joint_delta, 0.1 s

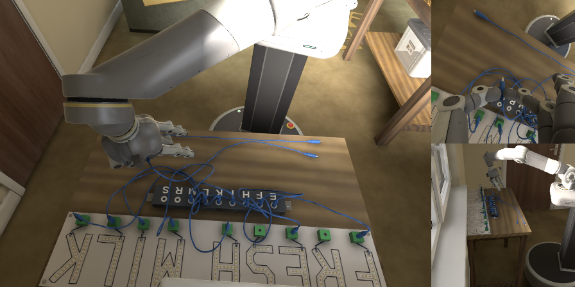R joints -15 66 -60 73 15 95 156, 639 -210 118, -24 -7 -97, -66 74 11, 3, tips 0 -16 159, 30 104 172, 0 10 161, -30 101 174. Torso joints 767. Base. Camera 892 53 645, -54 -19 -82, -35 94 2

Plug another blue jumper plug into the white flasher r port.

R499425527591614425455497t500512492i500497502m500480487r500498501 B500500500
